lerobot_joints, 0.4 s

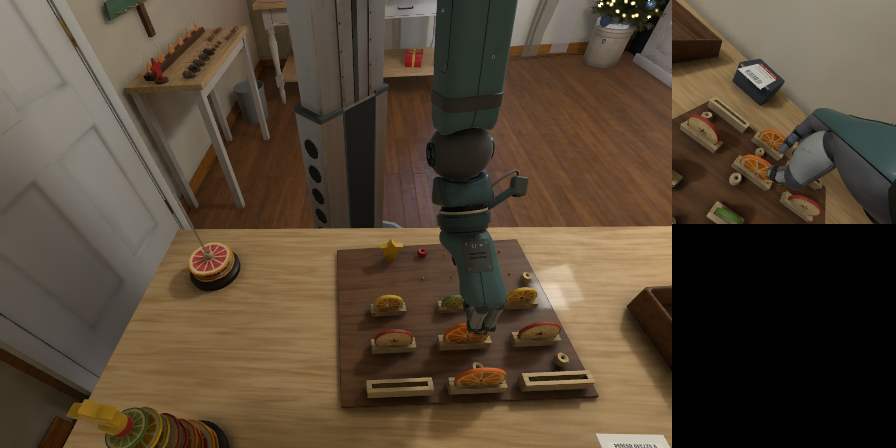R joints 37 89 78 -24 6, 527 -331 110, 4 5 -100, 74 -67 0, 13, tips 15 27 124, 15 67 125, 6 43 74. Torso joints 981. Base. Camera 597 -621 564, -55 43 -71, 67 74 -7
{"j1.pos": 37.2, "j2.pos": 88.9, "j3.pos": 78.2, "j4.pos": -24.3, "j5.pos": 6.0, "grip.pos": 13, "thumb_x.pos": 15.0, "thumb_y.pos": 27.3, "thumb_z.pos": 124.2, "index_x.pos": 14.9, "index_y.pos": 66.6, "index_z.pos": 125.5, "middle_x.pos": 6.3, "middle_y.pos": 43.2, "middle_z.pos": 74.1, "t1.pos": 980.5, "forward.pos": 0.0, "left.pos": 0.0, "turn_left.pos": 0.0}

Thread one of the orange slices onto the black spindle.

{"j1.pos": 37.0, "j2.pos": 94.4, "j3.pos": 72.0, "j4.pos": -23.7, "j5.pos": 6.1, "grip.pos": 12, "thumb_x.pos": 15.1, "thumb_y.pos": 29.8, "thumb_z.pos": 124.2, "index_x.pos": 14.8, "index_y.pos": 64.1, "index_z.pos": 125.5, "middle_x.pos": 6.2, "middle_y.pos": 43.3, "middle_z.pos": 74.3, "t1.pos": 980.6, "forward.pos": -0.2, "left.pos": 0.0, "turn_left.pos": 0.0}
